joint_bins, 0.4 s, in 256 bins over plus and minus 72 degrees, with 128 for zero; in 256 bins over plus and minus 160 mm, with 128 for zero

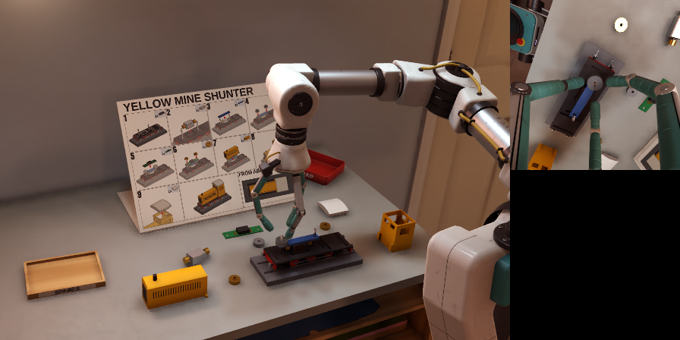R joints 109 18 -91 91 -79 93 -98, 496 58 110, 0 0 -100, 99 -15 0, 37, tips 0 -25 199, 22 12 199, -22 13 200. Torso joints 264. Camera -419 768 878, 72 -50 -48, -54 -84 5

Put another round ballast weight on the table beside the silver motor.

126 128 127 129 126 126 128 53 128 128 128 128 128 128 128 128 128 128
